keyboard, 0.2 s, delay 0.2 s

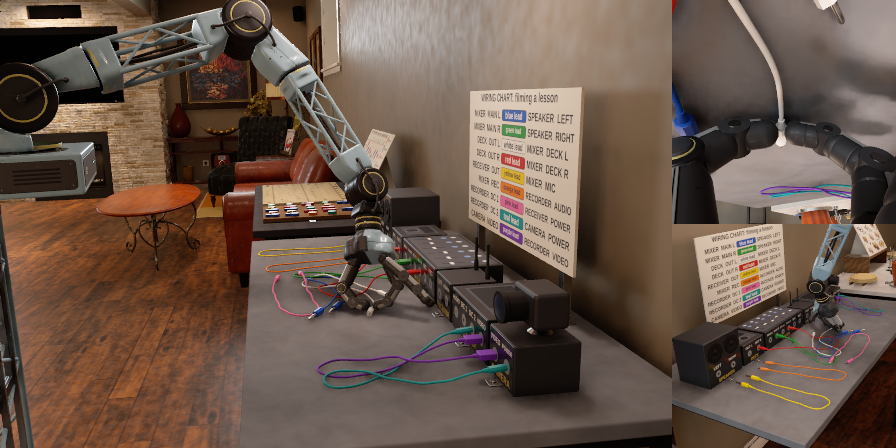R 66 461 1304, 1 90 -44, 97 -12 -23, 5, tips 0 -17 157, 30 123 158, 0 11 160, -30 123 159. Camera 469, -1 20 98, 100 3 0

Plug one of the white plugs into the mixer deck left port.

> r10 x5 thumb 0 1 0 index 0 -6 5 ring 0 0 -1
